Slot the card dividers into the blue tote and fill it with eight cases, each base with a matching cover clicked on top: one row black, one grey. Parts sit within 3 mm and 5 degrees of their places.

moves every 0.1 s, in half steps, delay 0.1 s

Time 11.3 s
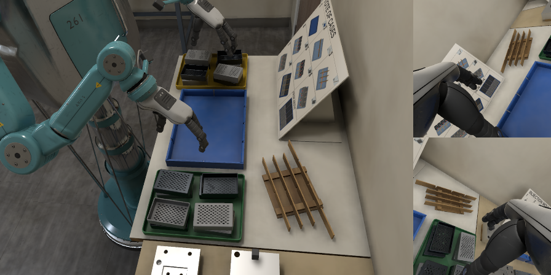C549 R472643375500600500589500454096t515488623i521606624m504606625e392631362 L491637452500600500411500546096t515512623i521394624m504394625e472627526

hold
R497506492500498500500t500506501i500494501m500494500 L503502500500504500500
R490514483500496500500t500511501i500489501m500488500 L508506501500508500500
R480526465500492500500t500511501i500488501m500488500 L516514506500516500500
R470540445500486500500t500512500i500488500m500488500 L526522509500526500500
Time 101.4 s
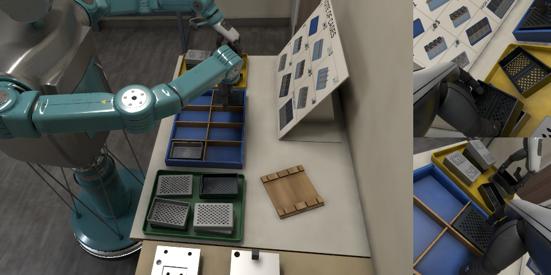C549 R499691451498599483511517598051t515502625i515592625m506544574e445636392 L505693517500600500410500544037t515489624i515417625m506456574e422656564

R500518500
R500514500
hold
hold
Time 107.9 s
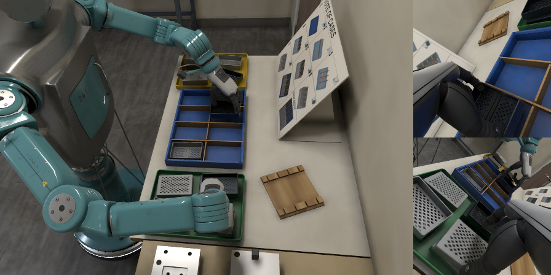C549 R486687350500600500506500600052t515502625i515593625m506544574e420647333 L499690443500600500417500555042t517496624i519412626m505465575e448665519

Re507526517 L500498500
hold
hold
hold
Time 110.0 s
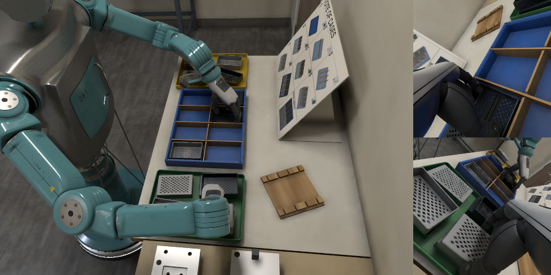C549 R486693350500600500506500600045t515505625i515585625m506544574e420653335 L499699443500600499418501557040t515491624i515415626m506456575e445669520

Ri500497500 Lt500501500i500499500m500500499
Rt501507500i501494500m500500498 Lt500496500i500504500
Rt501510500i501490500m500500497 Lt500499500i500500499m500500501
Rm500500497 Lt500497500i500504500
Rt500511500i500489499m500500497 Lt500501500i500499500
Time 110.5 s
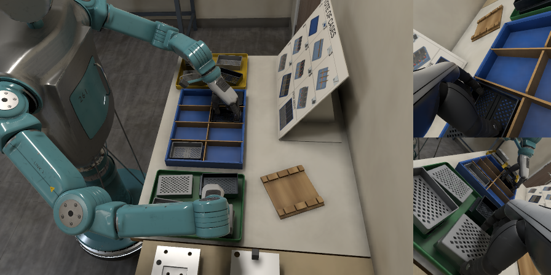C549 R486693350500600500506500600042t515506625i515583626m506544571e420653335 L499699443500600499418501557035t515488624i515419625m506456574e445669520

Rm500500497 Lt500501500
Rm500500497 L500494500t500501500
R500496500m500500497 L500486500
R500484503 L500470503e512482503
R499468506m500500497 L498450504500502500500
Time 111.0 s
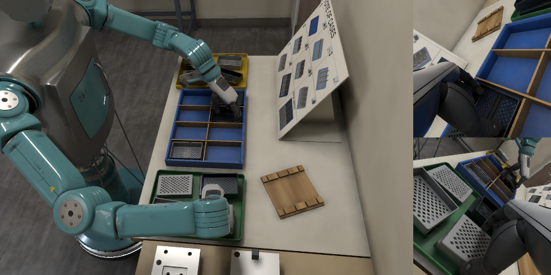C549 R486692350500600500506500600042t515506625i515582625m506544567e420652335 L499697443500600499418501557037t515489624i515418625m506456574e446667520

R494456519 L495442513501508502500
R488452541m500500497 L485442528501516502500
R482460564498502501500 L477454544500524500500
R476474584 L470470558500530500500
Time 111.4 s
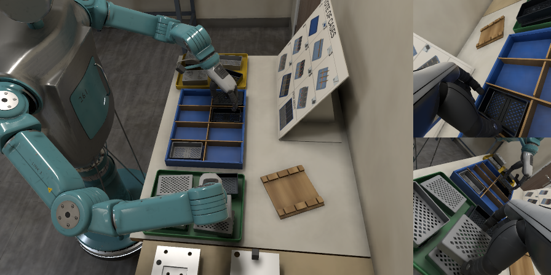C549 R485683356500600499506501600042t515506625i515582625m506544564e419652334 L497685447500600499423500564037t515489624i515418625m506456574e448662526

R474486595500502503500m500501499 L467484568500534500500
R473494596500502503500 L466494569500536500500
R474498597500502503500 L466500569501538502500
R471500597500502503500 L466502569501538502500
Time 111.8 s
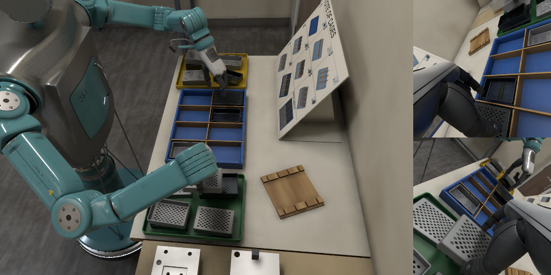C549 R479680376499600498508502600042t515506625i515582625m506545563e418657336 L490682461501600499442501581037t515489624i515418625m506456574e442661541

R472502599500504503500 L467502571501536502500
R473504596498504501500 L466500569501536502500
R475512592498502501500 L466500569501536502500
R478524582 L466502569500538503500
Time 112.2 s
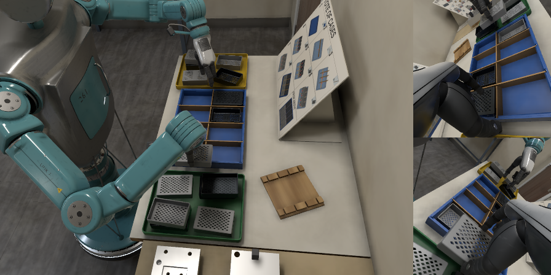C549 R473681397498600496511504599043t515506625i515582625m506545563e421662342 L482682476501600500466500594037t515489624i515418625m506456574e434658554

R483528562501500502500 L466506569498538501500
R490524537501502502500 L467512568500536500500
R494518516 L468522562501532502500
R498508504500500500500 L474536553501526502500
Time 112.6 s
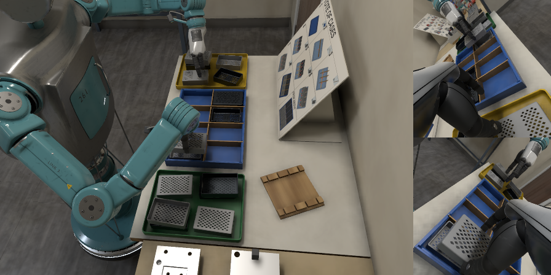C549 R469686409496600496511505599043t515506625i515582625m506545563e421665345 L475684491501600499493501600037t515489624i515418625m506456574e425655563

L484542536501518502500
L493538517501510502500
L496526505
hold
